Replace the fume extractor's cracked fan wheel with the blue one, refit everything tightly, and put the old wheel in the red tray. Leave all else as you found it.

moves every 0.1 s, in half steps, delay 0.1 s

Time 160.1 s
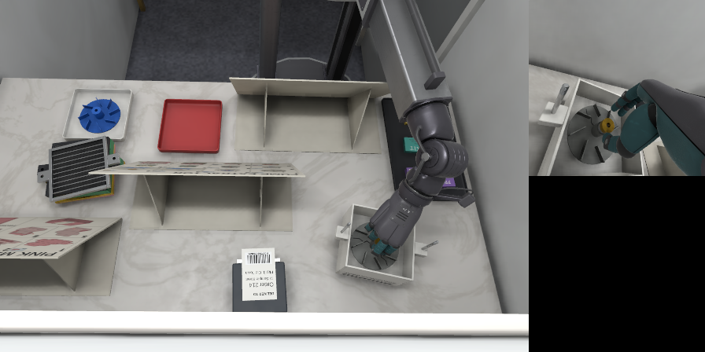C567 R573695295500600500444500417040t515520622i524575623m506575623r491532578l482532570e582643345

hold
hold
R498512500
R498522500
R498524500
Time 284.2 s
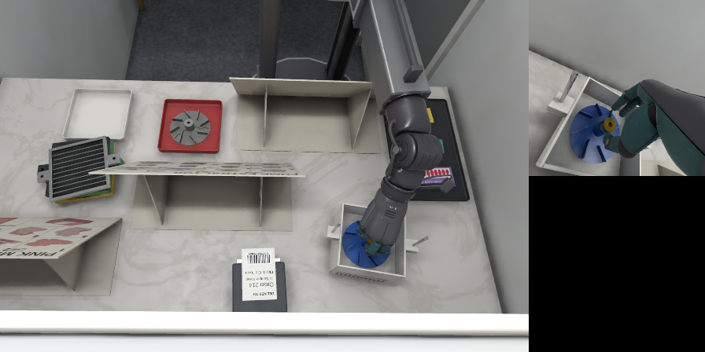C567 R569694297500600500465500406041t514520622i523577623m504576623r492530573l482531566e572642349

Rr499501503l500501502
Rr499501503
Rm501500500l500500502
Rr500500501
Rt500494502i501508500m500503500r500500501
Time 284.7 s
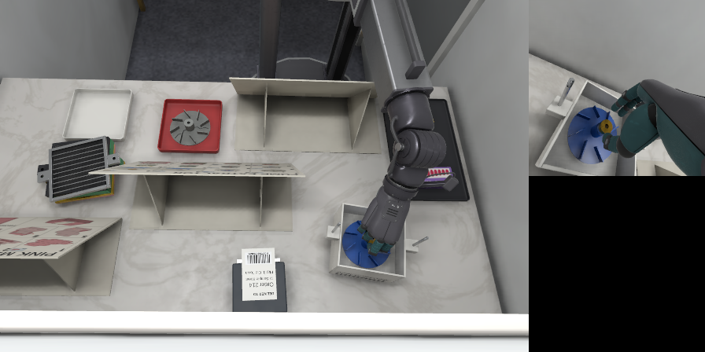C567 R569692297500600500465500406040t515520622i523575623m506575623r491532578l482533569e572640349

Rt500477502i500527495m500518499r499507514l500501503
Rt499459495i499543486m499538492r496536534l496515524
Rt500451484i497543480m498545486r495578531l488554532
Rt499463482m498537484r497589510l486582511
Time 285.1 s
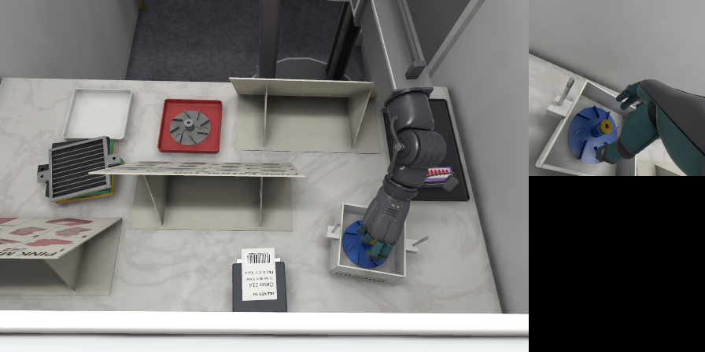C567 R569692297500600500465500406093t514492623i523607616m506600620r489548602l480538583e572641349

Rt500480485i499516487m498521488r500564493l488574489
Rt500492491m499512491r502529488l495543479
Rt501498496i500504496r501513491l501515486
R498496500t501500500i500498502m500498502r500502500l504501499
